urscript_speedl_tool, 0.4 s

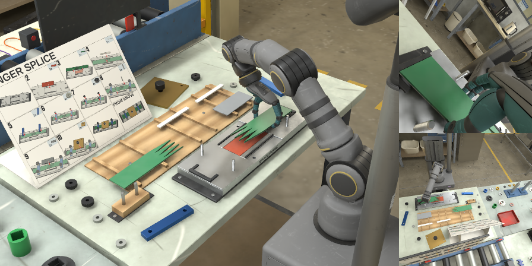R 166 910 1335, -4 100 -4, 78 0 -63, 52, tips 13 6 105, 20 71 106, 5 71 106. Base. Camera 953, -1 58 81, 100 2 0

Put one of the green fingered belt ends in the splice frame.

speedl(in_tool([0.005, -0.001, 0.006, 0.01, 0.00, 0.00]), a=5)
rq_move(136)
set_thumb([0.000, -0.005, 0.000])
set_index([0.000, 0.000, 0.000])
set_middle([-0.001, 0.005, 0.002])
set_base([0.000, 0.000, 0.000])
